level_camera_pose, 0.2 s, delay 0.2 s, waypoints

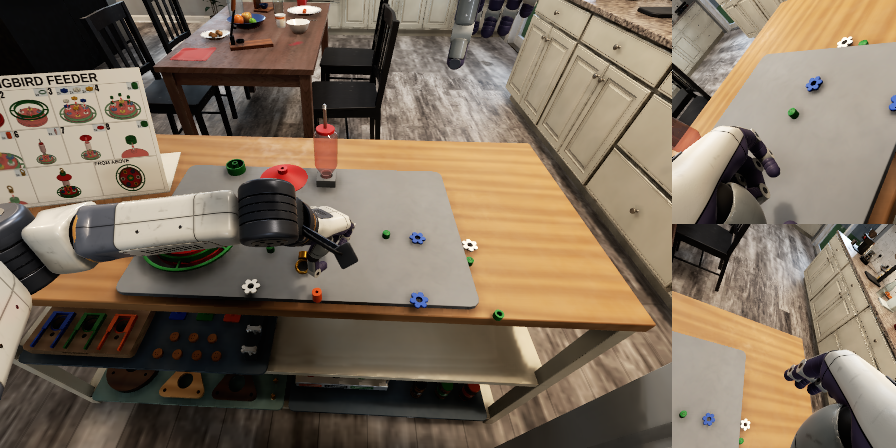R 139 100 364, 0 100 0, 46 0 89, 96, tips 15 -12 123, 21 106 124, 4 106 125, -13 107 122, -28 104 102. L -7 455 350, 1 100 2, -58 3 -82, 27, tips 16 -18 106, 16 -75 108, 6 -44 74, -10 -40 66, -22 -39 60. Base. Head 2 46. Camera 543, 0 72 69, 100 0 0
R535525341500600500546500589096t500500500i500500500m500500500r500500500l500500500 L498614337501600502442503418027t500500500i500500500m500500500r500500500l500500500 B500500500 E500500

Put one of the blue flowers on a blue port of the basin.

L536618328502600501419503442027t500501501m500500499r501501499 B499500500
